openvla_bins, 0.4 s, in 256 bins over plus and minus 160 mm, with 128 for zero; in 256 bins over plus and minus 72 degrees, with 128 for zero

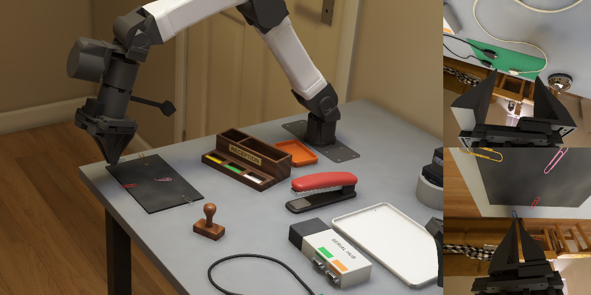R -205 22 1394, -31 92 24, 72 39 -57, 8. L 316 202 963, -55 77 33, 42 59 -69, 75. Camera 730, 4 -88 -47

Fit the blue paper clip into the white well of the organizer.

182 120 128 126 101 115 25 128 128 128 128 128 128 255
